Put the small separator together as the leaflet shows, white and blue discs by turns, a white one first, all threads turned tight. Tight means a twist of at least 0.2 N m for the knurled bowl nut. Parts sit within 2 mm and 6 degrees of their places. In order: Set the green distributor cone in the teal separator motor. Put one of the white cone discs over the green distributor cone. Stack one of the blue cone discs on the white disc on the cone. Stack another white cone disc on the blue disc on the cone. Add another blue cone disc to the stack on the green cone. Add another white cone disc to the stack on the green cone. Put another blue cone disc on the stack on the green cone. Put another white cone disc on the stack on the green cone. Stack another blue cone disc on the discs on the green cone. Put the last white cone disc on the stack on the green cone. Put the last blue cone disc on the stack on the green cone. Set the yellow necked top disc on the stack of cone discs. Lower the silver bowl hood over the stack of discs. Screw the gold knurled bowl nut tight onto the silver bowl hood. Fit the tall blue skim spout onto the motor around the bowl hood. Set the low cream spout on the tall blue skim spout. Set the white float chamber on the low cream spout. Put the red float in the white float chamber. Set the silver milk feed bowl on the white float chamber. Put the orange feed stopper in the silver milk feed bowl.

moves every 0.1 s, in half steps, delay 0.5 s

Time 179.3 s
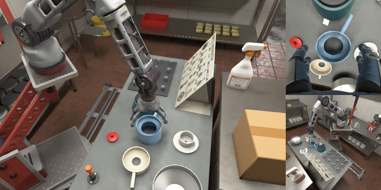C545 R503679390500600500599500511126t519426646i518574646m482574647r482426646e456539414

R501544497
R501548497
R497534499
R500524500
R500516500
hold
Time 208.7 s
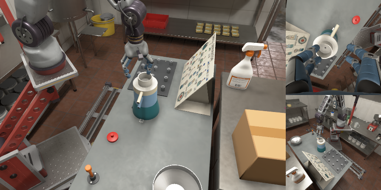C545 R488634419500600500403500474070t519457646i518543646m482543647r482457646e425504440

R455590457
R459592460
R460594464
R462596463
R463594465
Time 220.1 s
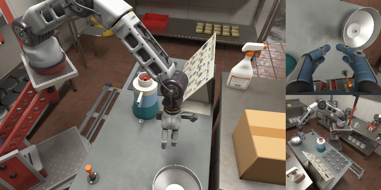C545 R524669352498598482493482402014t518485647i518515647m482534647r482467647e460555402

hold
hold
hold
R501524497t500492500i500508500m500489500r500511500
R501544497t500491500i500509500m500490500r500509500
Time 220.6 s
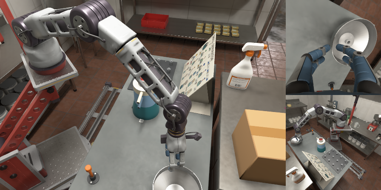C545 R527680341501598479506479402014t518485647i518515647m482534647r482467647e462566398

R499548498m500492500
R500532500
R500524500
R500514500
R500508500
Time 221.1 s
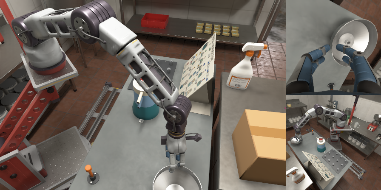C545 R527683340501598479506479402021t518481647i518518647m482529647r482471647e463570397

hold
hold
hold
Rt500504500i500495500m500497500r500504500
Rt500505500i500494500m500495500r500506500
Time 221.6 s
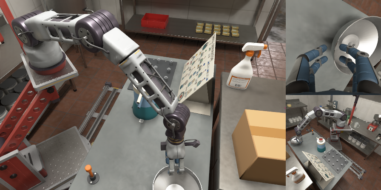C545 R527690340501598479506479402031t518476647i518524647m482524647r482475647e464574396

Rt500505500i500494500r500506500
Rt500505500i500494500m500495500r500506500
Rt500505500i500494500m500495500r500506500
Rt500505500i500494500m500495500r500506500
Rt500505500i500493499m500495500r500506499
Rt500505500i500493499m500495500r500506499
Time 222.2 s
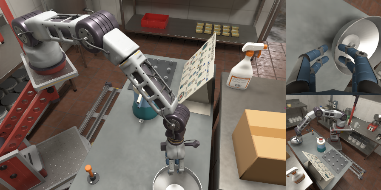C545 R527691340501598479506479402022t518481647i518519647m482520647r482480647e464574396

Rt500505500i500494500m500495500r500506500
Rt500505500i500500499m500495500
R500500500t500505500i500501500m500495500r500505500
Rt501500500m500495500r500500499
Rt500505498i500490497m500492497r500508497
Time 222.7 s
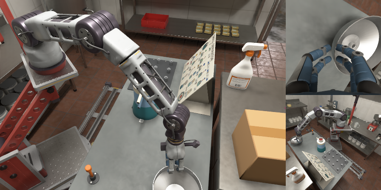C545 R527691340501598479506479402006t518489647i518510647m482513647r482488646e464574396

Rt500515492i500476488m500478488r500521489
Rt500524485i500466478m500467478r500533478
Rt500526484i500465476m500465476r500536476
R500496500
R500490500t500524485i500465476r500534477
